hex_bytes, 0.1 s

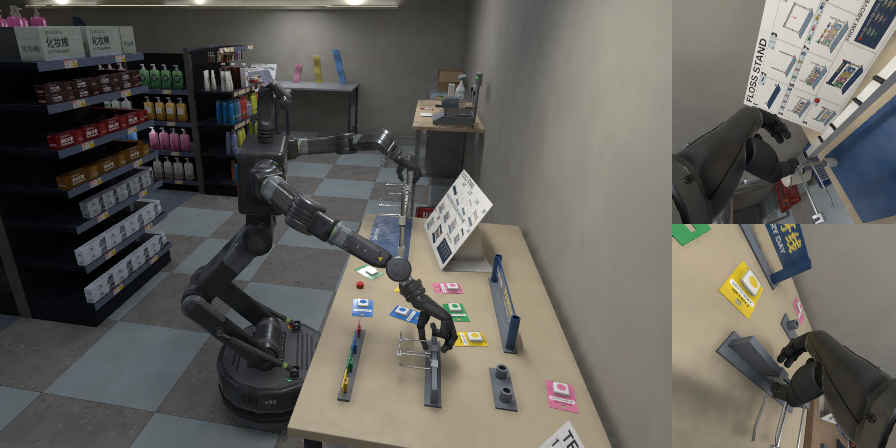R 268 775 979, -6 88 -47, 98 -4 -19, 32, tips 15 23 124, 23 70 126, 7 70 125, -10 41 66, -22 39 59. L 310 595 1841, 11 88 47, -97 0 23, 32, tips 15 -23 124, 24 -70 125, 6 -71 125, -10 -40 66, -21 -39 59. Base. Camera 827, 0 40 92, 100 -1 0

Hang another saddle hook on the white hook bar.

800800800800800800AAB800800800800800800800800800800800800800800800800800800800800800AAA800800800800800800800800800800800800800800800800800800
